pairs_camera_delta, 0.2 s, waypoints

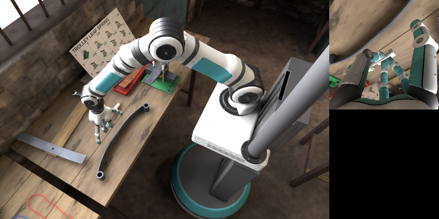R -290 76 1098, 1 53 85, -87 -42 27, 7, tips 0 -13 146, 89 -29 145, 7 9 147, -7 9 146, -89 -29 145. Base. Camera 1923, 0 -53 -85

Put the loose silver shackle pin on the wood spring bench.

position x=-42 y=+12 z=+5 rotation rx=-0.1 ry=-0.4 rz=+0.2 grip=-7 thumb thumb_x=+1 thumb_y=+13 thumb_z=-8 index index_x=+0 index_y=+0 index_z=+0 middle middle_x=-6 middle_y=-11 middle_z=-7 ring ring_x=+4 ring_y=-8 ring_z=-5 little little_x=-1 little_y=+0 little_z=+0 | base forward=+0 left=+0 turn_left=+0.0
